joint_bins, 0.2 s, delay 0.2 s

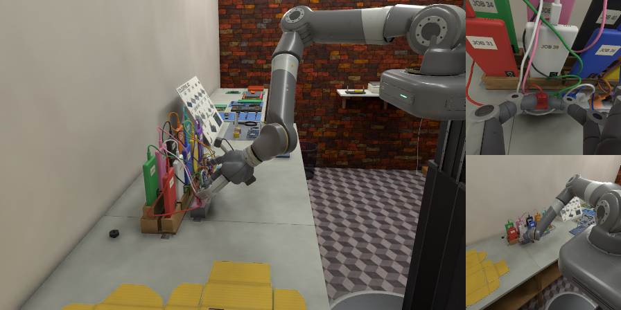R joints 43 85 44 116 33 -78 56, 668 -35 869, 77 -18 -61, -19 -98 5, 17, tips 0 -23 160, 30 125 157, 0 17 160, -30 120 161. Torso joints 924. Base. Camera 583 951 1338, 0 -94 -34, -100 1 -1

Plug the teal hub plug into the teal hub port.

142 131 123 150 111 104 145 22 128 128 128 128 128 128 128 128 128 128 127 129 128 128 128 128
